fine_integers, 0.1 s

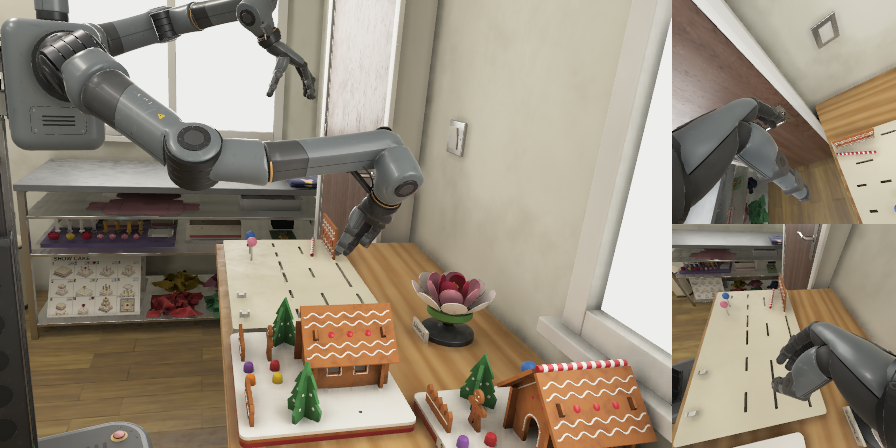R 540 -424 156, -47 20 -86, 66 73 -19, 21, tips 16 28 124, 25 65 124, 6 65 124, -13 40 67. L 606 36 428, 0 0 -100, -100 0 0, 96, tips 17 13 122, 29 -106 123, 6 -107 125, -18 -107 121. Base. Camera 28 -1312 513, 46 84 -29, 88 -46 8
53965,-42386,15649,-10017,-24054,-129,2059,1628,2808,12373,2516,6498,12421,560,6537,12441,-1309,4004,6653,60593,3579,42833,22217,-22210,-11,9600,1685,1264,12196,2906,-10597,12349,560,-10689,12459,-1799,-10703,12099,0,0,0

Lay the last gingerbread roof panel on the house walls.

55370,-39749,15620,-10848,-23126,-1761,2034,1639,2803,12371,2498,6505,12419,560,6543,12438,-1326,4008,6580,60578,3592,42840,22216,-22210,-7,9600,1684,1263,12196,2906,-10597,12349,560,-10689,12459,-1799,-10703,12099,0,-3,-1
